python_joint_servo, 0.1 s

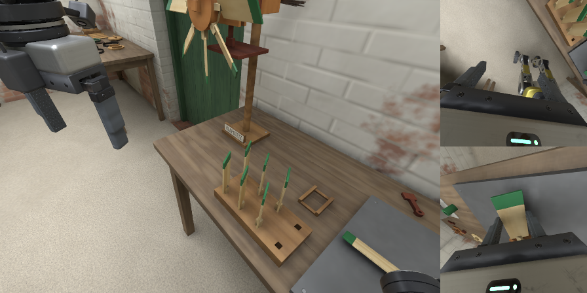R joints 86 46 -129 133 -116 92 -57, 244 -279 60, -7 -50 -87, 46 75 -47, 50. L joints 5 119 23 127 -50 92 -137, 278 294 376, 0 0 -100, 0 -100 0, 110. Torso joints 456. Base. Camera 121 29 539, 73 26 -63, 34 -94 0
right.servo_j([1.509, 0.806, -2.255, 2.313, -2.025, 1.603, -1.001])
right.gripper.move(0.050)
left.servo_j([0.081, 2.085, 0.398, 2.221, -0.877, 1.601, -2.396])
left.gripper.move(0.110)
torso.move(0.456)
base.move(0.000, 0.000, 0.000)

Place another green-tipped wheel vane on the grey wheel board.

right.servo_j([1.489, 0.797, -2.262, 2.294, -2.044, 1.590, -0.999])
right.gripper.move(0.040)
